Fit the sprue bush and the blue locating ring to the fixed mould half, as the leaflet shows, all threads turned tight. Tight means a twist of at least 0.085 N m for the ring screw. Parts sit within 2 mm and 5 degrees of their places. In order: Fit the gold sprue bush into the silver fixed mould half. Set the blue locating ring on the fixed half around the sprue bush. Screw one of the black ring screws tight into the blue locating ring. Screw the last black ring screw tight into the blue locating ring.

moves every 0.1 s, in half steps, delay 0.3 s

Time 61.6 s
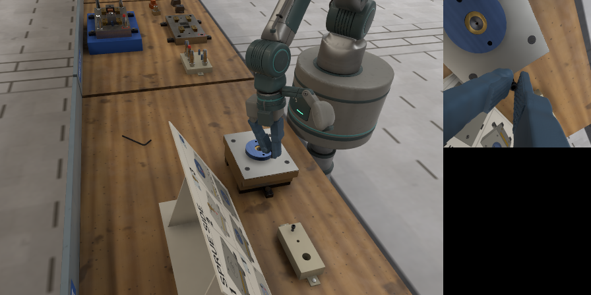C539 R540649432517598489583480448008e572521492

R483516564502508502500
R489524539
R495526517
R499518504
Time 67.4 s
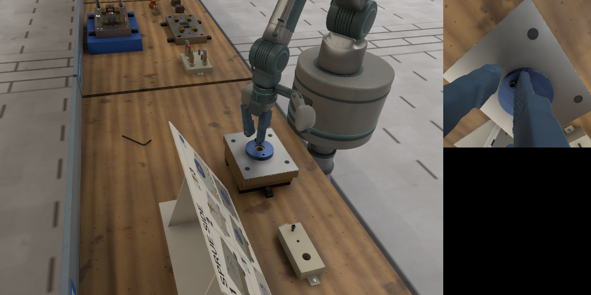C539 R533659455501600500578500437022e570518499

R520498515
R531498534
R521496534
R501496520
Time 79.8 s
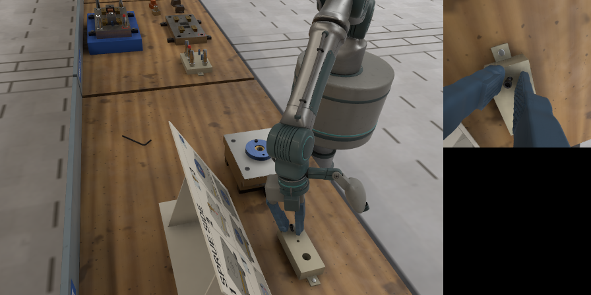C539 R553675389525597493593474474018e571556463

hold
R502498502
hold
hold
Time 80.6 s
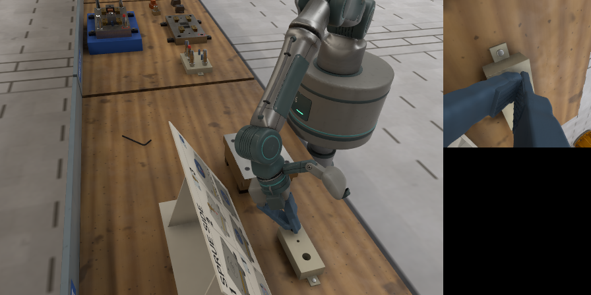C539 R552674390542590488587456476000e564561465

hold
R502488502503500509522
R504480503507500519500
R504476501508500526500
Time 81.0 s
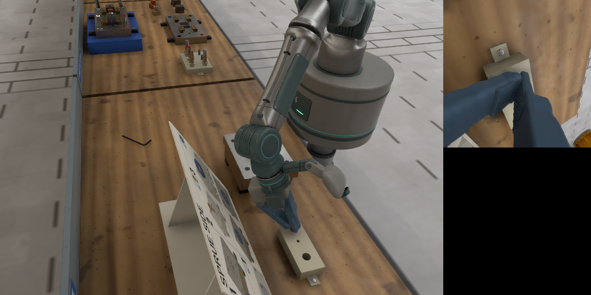C539 R552674390542590488587456476000e564560465

R504478501508500526500
R502480502509500522500
R502482502507500517500
R502488502504500511500
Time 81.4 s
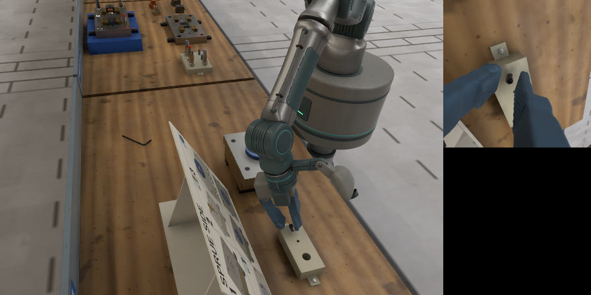C539 R552671390532594491591466475022e568556465

hold
hold
hold
R504512503
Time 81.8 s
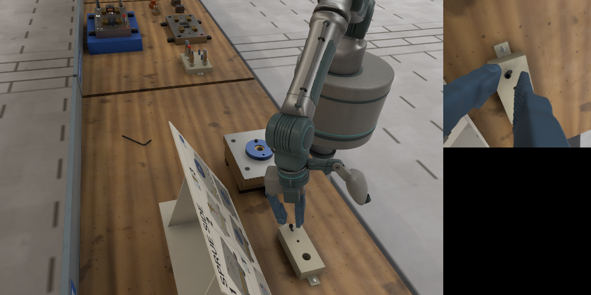C539 R552668390520598496594479473022e573552464

R506528503498500500500
R504534503
R502526502
R501512504498498500500
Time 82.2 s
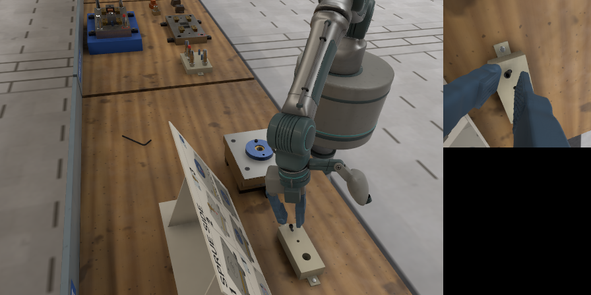C539 R552669390520598496594480473022e573552464

hold
R502496502
hold
R502498502500502502478
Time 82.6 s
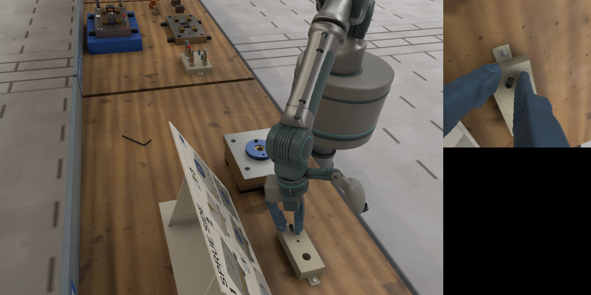C539 R553675390521598495594479474022e572555463

R500498502
hold
hold
R502496502
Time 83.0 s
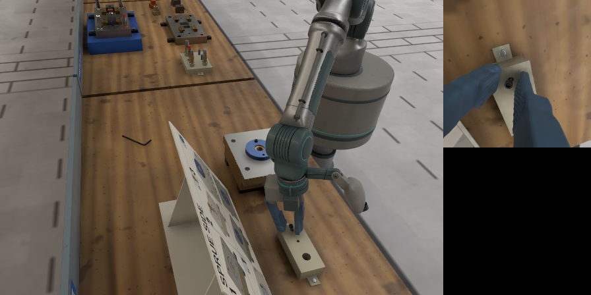C539 R553675390520598495594479474019e573555463

hold
hold
hold
hold
R502488502
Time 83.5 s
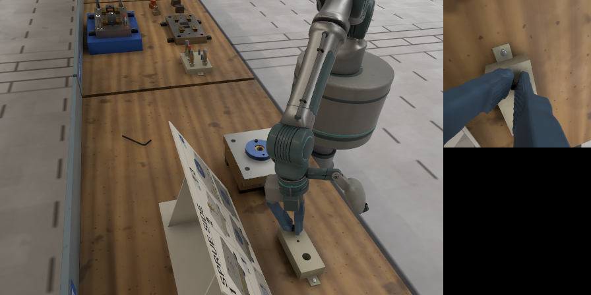C539 R553675389520598494594480474007e573555463

R502480502
R502470502
R502464502
R501442504500504500500
R498422510500508500500
R490412537500514500500
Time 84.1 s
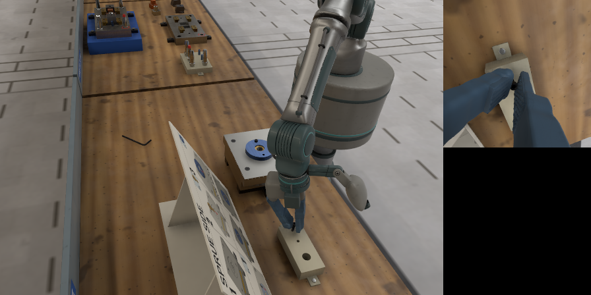C539 R553672389520598494594480474007e573553464

R480420568500520498500
R474442597500526498500
R466470616500528498500
R465488622502528498500
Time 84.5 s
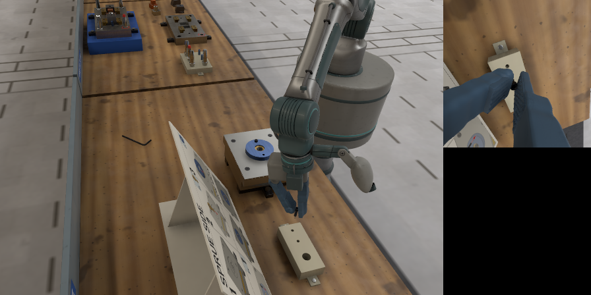C539 R552658392519598493593480469007e574543469

R465490622502526498500
R469490612502524498500
R471492603502520500500
R476502585502514500500
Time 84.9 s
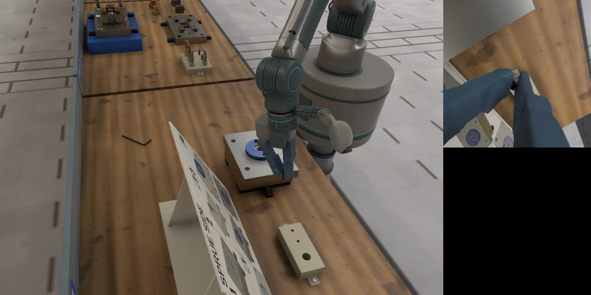C539 R545651414519598488585478451007e573527484

R480514568500510500500
R489524541
R497526520
R501518506
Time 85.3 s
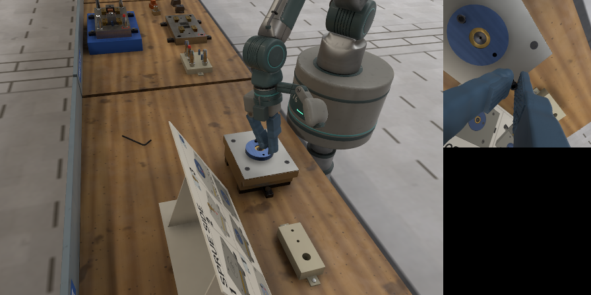C539 R539650435518597486576478440007e571519496

hold
hold
hold
hold
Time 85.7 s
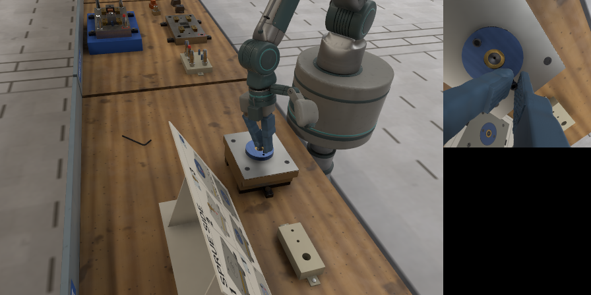C539 R538655440518597486575477438007e568520497

R502500502502500500500
R501502504504500499500
R501502504
R499502504
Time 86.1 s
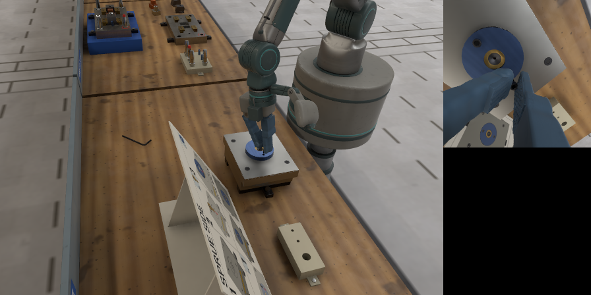C539 R538655440517597486575478438007e568520497

R502504502
R502506502
R502506502
R500506502
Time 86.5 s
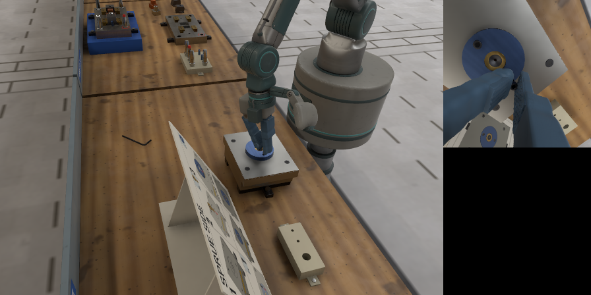C539 R538656441518598488575478438007e568521496

R502508502
R502508502
hold
hold
